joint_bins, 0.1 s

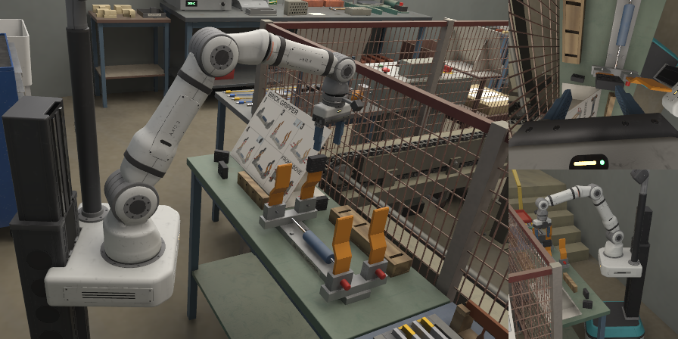R joints -23 25 80 -1 75 77, 588 216 1102, 2 -1 -100, -81 -59 -1, 76. Torso joints 461. Base. Camera 236 -1028 1657, 10 88 -46, 99 -7 9

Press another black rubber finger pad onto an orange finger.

127 133 121 128 129 102 175 128 128 128 128
